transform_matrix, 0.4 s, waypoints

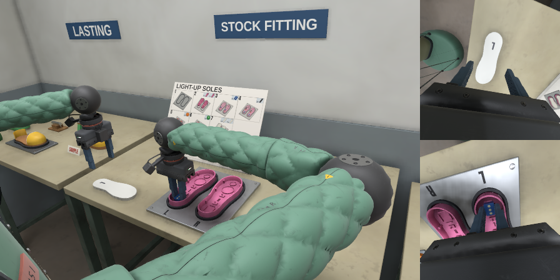R 553 287 35, 0 0 -100, -33 94 0, 21. L 416 538 114, 0 0 -100, 92 38 0, 71. Base. Camera 191 -419 574, 52 74 -42, 79 -60 -8
right matrix: -0.945 -0.328 0.003 0.553 -0.328 0.945 0.005 0.287 -0.004 0.003 -1.000 0.035; gripper: 0.021
left matrix: -0.384 0.923 0.000 0.416 0.923 0.384 0.000 0.538 0.000 0.000 -1.000 0.114; gripper: 0.071
base: 0.000 0.000 0.000

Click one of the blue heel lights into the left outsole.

right matrix: -0.945 -0.327 0.003 0.553 -0.327 0.945 0.003 0.286 -0.004 0.002 -1.000 0.017; gripper: 0.010
left matrix: -0.384 0.923 -0.001 0.417 0.923 0.384 0.000 0.538 0.000 -0.001 -1.000 0.114
